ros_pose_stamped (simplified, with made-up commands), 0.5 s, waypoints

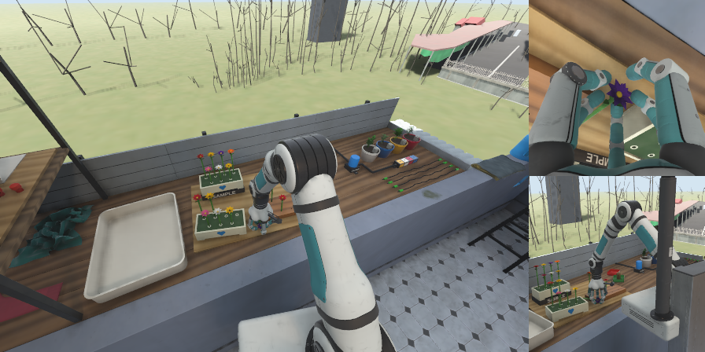R 571 98 62, 0 0 -100, 23 97 0, 34, tips 0 -25 146, 31 -10 146, 16 22 147, -14 19 145, -24 -8 146. Base. Camera 26 174 864, 73 -12 -67, -16 -99 0
pose: {position: {x: 0.5711, y: 0.0979, z: 0.0621}, orientation: {x: 0.116, y: 0.993, z: -0.002, w: 0.000}}
gripper: {position: 0.0341}
thumb: {thumb_x: 0.0000, thumb_y: -0.0247, thumb_z: 0.1459}
index: {index_x: 0.0308, index_y: -0.0102, index_z: 0.1462}
middle: {middle_x: 0.0160, middle_y: 0.0219, middle_z: 0.1467}
ring: {ring_x: -0.0137, ring_y: 0.0188, ring_z: 0.1452}
little: {little_x: -0.0239, little_y: -0.0077, little_z: 0.1457}
base: {forward: 0.0000, left: 0.0000, turn_left: 0.000}

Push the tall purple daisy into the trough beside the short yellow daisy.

pose: {position: {x: 0.5709, y: 0.0971, z: 0.0700}, orientation: {x: 0.116, y: 0.993, z: -0.002, w: 0.000}}
gripper: {position: 0.0329}
thumb: {thumb_x: 0.0000, thumb_y: -0.0244, thumb_z: 0.1453}
index: {index_x: 0.0309, index_y: -0.0104, index_z: 0.1462}
middle: {middle_x: 0.0156, middle_y: 0.0213, middle_z: 0.1463}
ring: {ring_x: -0.0137, ring_y: 0.0190, ring_z: 0.1452}
little: {little_x: -0.0238, little_y: -0.0076, little_z: 0.1457}
